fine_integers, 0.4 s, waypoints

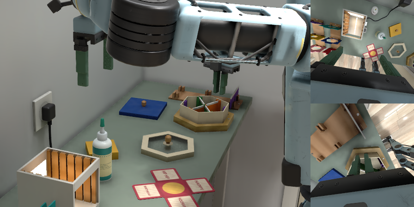R 325 -451 84, -1 0 -100, -93 35 1, 14. L 455 213 323, 0 0 -100, 0 -100 0, 110. Base. Camera 11 1142 661, 30 -88 -37, -94 -33 4
32461,-45101,8435,17819,-25815,-49,1354,45517,21294,32327,31415,15,-25,11000,0,0,0

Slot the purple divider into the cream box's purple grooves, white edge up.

29070,-57678,7883,22225,-22171,-92,1354,45529,21335,32412,31418,16,-5,11000,4,8,1
